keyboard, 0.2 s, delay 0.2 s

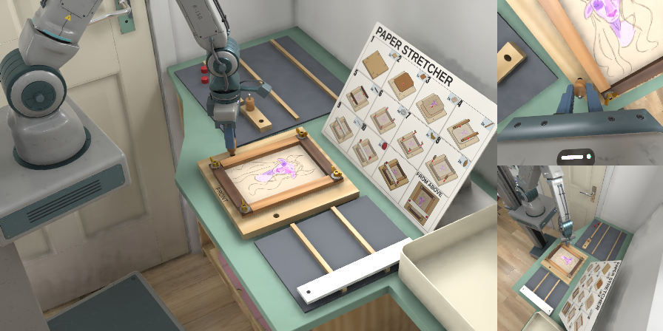R -108 998 1280, -1 100 -1, -8 -1 -100, 20. Base. Camera 1065, -4 64 76, 100 7 0

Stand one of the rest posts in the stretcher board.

> f6 x20
